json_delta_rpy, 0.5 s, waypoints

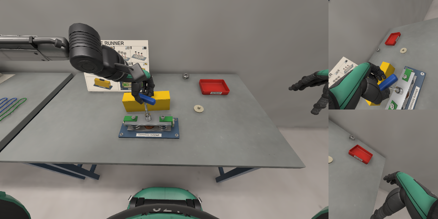R 427 -479 1021, 1 0 -100, 99 -14 1, 96, tips 15 -12 123, 21 106 124, 4 106 125, -13 107 122, -28 104 102. L 430 81 1012, 0 -1 -100, -86 51 0, 31, tips 16 -27 124, 21 -70 125, 4 -74 125, -12 -73 122, -27 -76 109. Base. Camera 139 2 1288, 65 2 -76, 2 -100 0

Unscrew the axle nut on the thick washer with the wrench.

{"right": {"position": {"x": 0.1, "y": 0.0, "z": -0.3}, "thumb": {"thumb_x": -0.1, "thumb_y": 0.1, "thumb_z": 0.0}, "index": {"index_x": 0.0, "index_y": -0.1, "index_z": 0.0}, "middle": {"middle_x": 0.0, "middle_y": -0.1, "middle_z": 0.0}, "ring": {"ring_x": 0.0, "ring_y": -0.1, "ring_z": 0.0}, "little": {"little_x": 0.0, "little_y": -0.1, "little_z": 0.1}}, "left": {"position": {"x": 0.4, "y": -0.8, "z": -0.4}, "rotation": {"roll": -0.1, "pitch": -0.1, "yaw": 4.5}, "grip": 0.27, "thumb": {"thumb_x": -0.4, "thumb_y": -0.1, "thumb_z": 0.2}, "index": {"index_x": 0.0, "index_y": 2.8, "index_z": 0.1}, "middle": {"middle_x": 0.1, "middle_y": 5.4, "middle_z": 0.1}, "ring": {"ring_x": 0.0, "ring_y": 5.0, "ring_z": 0.0}, "little": {"little_x": 0.0, "little_y": 5.3, "little_z": 0.0}}, "base": {"forward": 0.0, "left": -0.1, "turn_left": 0.0}}
